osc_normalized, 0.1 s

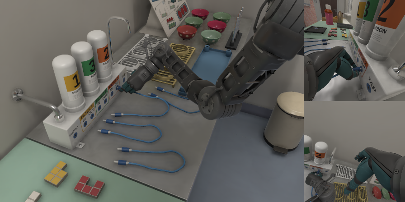R 461 -33 406, 8 5 -100, 96 -26 7, 96, tips 15 -12 123, 21 106 124, 4 106 125, -13 107 122. L 558 112 55, 68 3 -74, 4 -100 0, 3, tips 16 -35 124, 16 -59 125, 7 -45 62, -10 -43 55. Base. Camera 94 859 737, 31 -69 -65, -91 -41 0

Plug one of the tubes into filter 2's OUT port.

[0.000, 0.000, 0.000, 0.000, 0.000, 0.000, -1.00, 0.000, 0.000, 0.000, 0.000, 0.000, 0.000, 0.000, 0.000, 0.000, 0.000, 0.000, 0.000, 0.006, -0.001, -0.002, 0.000, 0.000, 0.000, 1.00, 0.004, -0.020, -0.013, 0.005, 0.019, -0.013, 0.000, 0.000, 0.000, 0.000, 0.000, 0.000, 0.000, 0.000, 0.000]
